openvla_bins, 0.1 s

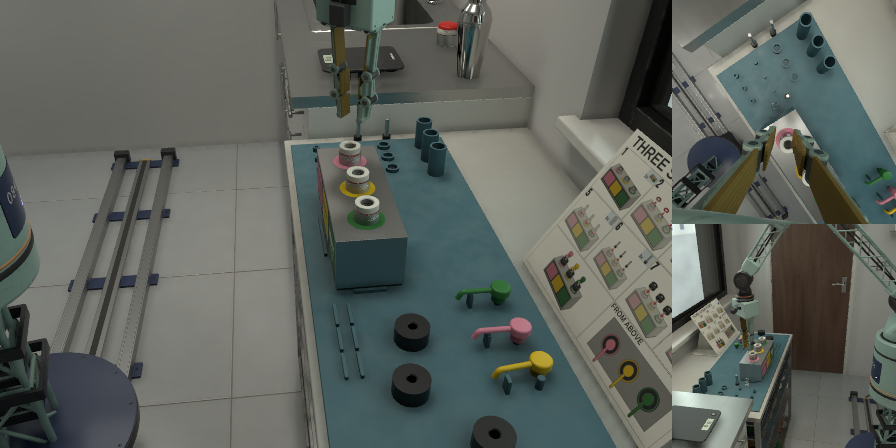R 34 -229 1176, 0 82 57, 83 32 -45, 33. Base. Camera 716, 0 -81 -58

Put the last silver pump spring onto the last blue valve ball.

127 132 146 129 106 112 48 128 128 128
